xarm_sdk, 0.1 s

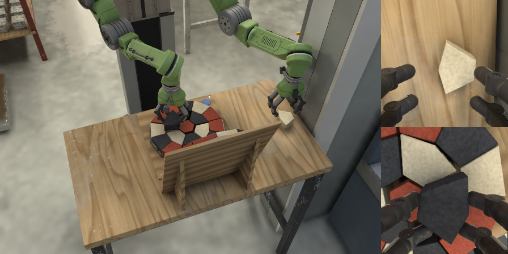R 472 -41 86, 0 -1 -100, -49 -87 0, 44, tips 20 -30 146, 18 30 146, -18 22 145, -18 -21 145. L 570 363 86, 0 -1 -100, 13 99 -1, 61, tips 18 38 146, 18 -39 147, -18 -37 146, -18 37 146. Base. Camera 1379 -287 1161, -60 21 -77, 33 94 0
right.set_servo_cartesian([472.2, -41.0, 86.2, 179.7, -0.2, -29.5])
right.set_gripper_position(297)
right.move_thumb(19.5, -30.2, 146.3)
right.move_index(18.4, 29.9, 146.4)
right.move_middle(-18.4, 21.9, 145.0)
right.move_ring(-18.4, -21.0, 144.6)
left.set_servo_cartesian([570.5, 363.1, 85.8, -179.3, 0.0, 172.3])
left.set_gripper_position(408)
left.move_thumb(18.3, 38.0, 146.2)
left.move_index(18.4, -38.6, 146.5)
left.move_middle(-18.4, -37.2, 145.9)
left.move_ring(-18.4, 37.2, 146.1)
base.move(0.0, 0.0, 0.0)

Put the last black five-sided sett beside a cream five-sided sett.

right.set_servo_cartesian([472.3, -41.9, 86.7, 179.9, -0.2, -29.7])
right.set_gripper_position(192)
right.move_thumb(18.6, -7.8, 138.8)
right.move_index(19.4, -1.1, 135.4)
right.move_middle(-17.4, 3.8, 139.0)
right.move_ring(-17.4, -5.0, 139.4)
left.set_servo_cartesian([572.5, 381.0, 85.7, -179.8, 0.2, 173.1])
left.move_thumb(18.4, 37.8, 146.2)
left.move_index(18.4, -38.2, 146.5)
left.move_middle(-18.4, -37.5, 145.9)
left.move_ring(-18.4, 37.3, 146.1)
base.move(-0.2, 0.0, 0.0)
